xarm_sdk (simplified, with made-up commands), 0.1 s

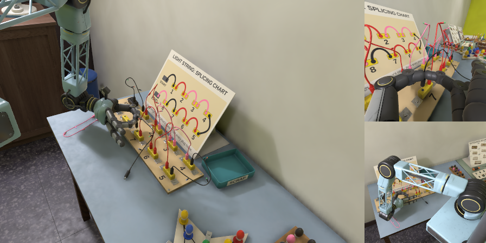R 636 -19 93, 23 -97 -11, -97 -23 -1, 0, tips 0 -13 158, 30 114 166, 0 7 161, -30 113 166. Base. Camera -15 -559 751, 70 36 -61, 52 -85 9
arm.set_servo_cartesian([636.3, -18.7, 92.8, -173.9, -83.8, -82.9])
arm.set_gripper_position(0)
arm.move_thumb(0.0, -12.8, 157.5)
arm.move_index(30.3, 113.7, 165.9)
arm.move_middle(0.0, 6.7, 161.1)
arm.move_ring(-30.3, 113.3, 166.1)
base.move(0.0, 0.0, 0.0)

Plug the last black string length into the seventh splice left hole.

arm.set_servo_cartesian([634.4, -16.0, 88.7, -174.0, -83.8, -82.9])
arm.move_thumb(0.0, -10.6, 156.3)
arm.move_index(30.3, 113.6, 166.0)
arm.move_middle(0.0, 0.6, 157.4)
arm.move_ring(-30.3, 113.2, 166.2)
